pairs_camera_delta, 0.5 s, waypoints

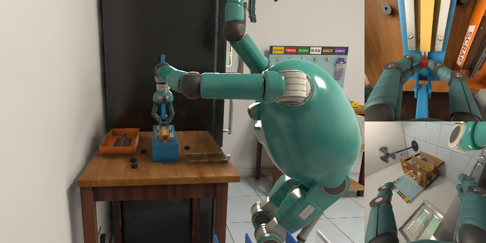R 392 -538 1329, 55 61 57, -74 67 -1, 126, tips 0 -75 146, 12 74 147, -12 74 147. L -88 2 1286, -1 98 21, -100 1 -9, 8, tips 0 13 145, 12 -13 146, -12 -12 146. Base. Camera 381, 1 -98 -21

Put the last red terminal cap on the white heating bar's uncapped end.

R: position x=+0 y=+0 z=+0 | L: position x=+0 y=+4 z=+1 grip=+7 thumb thumb_x=+0 thumb_y=+4 thumb_z=+0 index index_x=+0 index_y=-5 index_z=+0 middle middle_x=+0 middle_y=-5 middle_z=+0 | base forward=+0 left=+0 turn_left=+0.0
